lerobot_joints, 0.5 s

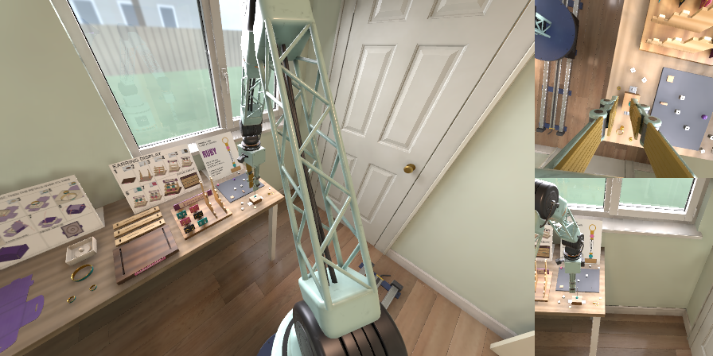R joints 21 37 111 0 32 -115, 697 -263 160, 1 0 -100, 100 7 1, 26. Torso joints 146. Base. Camera 47 156 790, 62 -50 -60, -62 -78 0
{"j1.pos": 21.4, "j2.pos": 36.5, "j3.pos": 110.9, "j4.pos": -0.2, "j5.pos": 32.1, "j6.pos": -115.4, "grip.pos": 15, "t1.pos": 146.3, "forward.pos": 0.0, "left.pos": 0.0, "turn_left.pos": 0.0}

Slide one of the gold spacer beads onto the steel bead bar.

{"j1.pos": 20.5, "j2.pos": 42.3, "j3.pos": 115.7, "j4.pos": -0.3, "j5.pos": 22.0, "j6.pos": -124.9, "grip.pos": 15, "t1.pos": 146.3, "forward.pos": 0.0, "left.pos": 0.1, "turn_left.pos": 0.0}
